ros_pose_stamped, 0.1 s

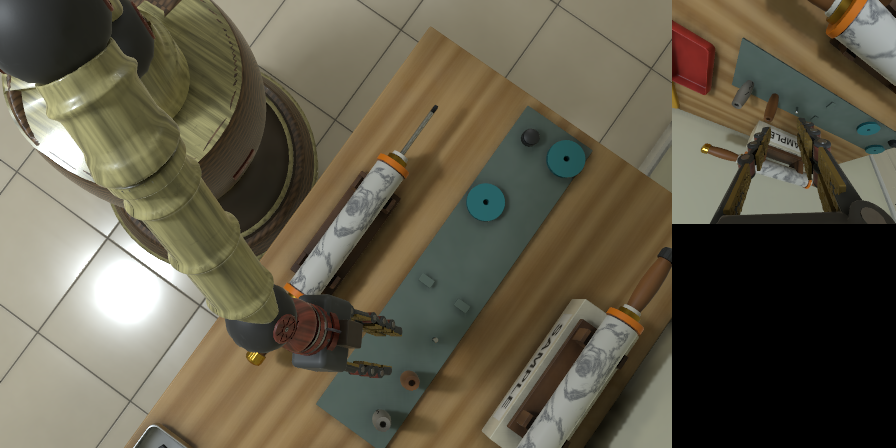R 554 -124 169, 54 15 -82, -48 86 -16, 42. Base. Camera 467 -99 1352, -6 7 -100, 83 56 -1
pose: {position: {x: 0.5535, y: -0.1240, z: 0.1690}, orientation: {x: -0.265, y: 0.918, z: -0.003, w: 0.296}}
gripper: {position: 0.0423}
base: {forward: 0.0000, left: 0.0000, turn_left: 0.000}

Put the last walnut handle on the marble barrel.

pose: {position: {x: 0.5587, y: -0.1464, z: 0.1526}, orientation: {x: -0.224, y: 0.906, z: 0.042, w: 0.356}}
